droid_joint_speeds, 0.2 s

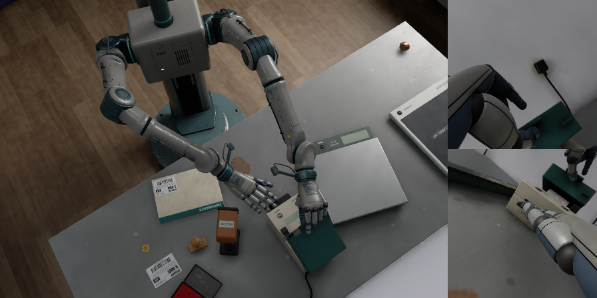R joints 110 2 50 73 75 10 -122, 645 170 -2, 16 32 -93, 75 58 33, 27, tips 56 104 74, 27 141 91, 5 150 96, -17 141 93, -39 120 81. L joints 124 12 -2 57 -61 22 50, 840 274 160, 66 -19 -72, -74 -6 -66, 13, tips 15 -25 122, 15 -70 123, 7 -37 86, -9 -31 78, -18 -32 71. Torso joints 574. Camera 1137 70 1452, -43 2 -90, 22 97 -9

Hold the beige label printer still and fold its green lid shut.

[0.00, 0.00, 0.00, 0.00, 0.02, -0.01, -0.02, 0.74, 0.000, 0.000, 0.000, 0.000, 0.000, 0.000, 0.000, -0.005, 0.006, 0.000, 0.000, 0.000, 0.000, 0.000, 0.000, 0.04, -0.11, -0.14, 0.13, -0.27, 0.14, -0.35, 0.86, 0.000, 0.000, 0.000, 0.000, 0.000, 0.000, 0.000, 0.000, 0.000, 0.000, 0.000, 0.000, 0.000, 0.000, 0.000, 0.000]
